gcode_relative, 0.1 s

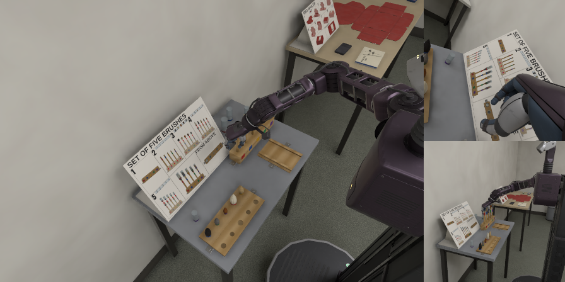R 522 -79 202, 6 -1 -100, 77 64 4, 16, tips 13 19 105, 13 59 105, 5 36 62, -9 34 56, -18 32 50. Base. Camera 182 496 1058, 39 -50 -77, -84 -54 -7

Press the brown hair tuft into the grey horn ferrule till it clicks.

G91 G1 X-6.0 Y14.8 Z-10.0 A-0.2 B0.4 C0.0 S11.6
M100 (thumb) 0.1 0.4 1.0
M100 (index) -1.0 5.9 1.0
M100 (middle) 0.0 1.0 1.0
M100 (ring) 1.1 -0.6 0.7
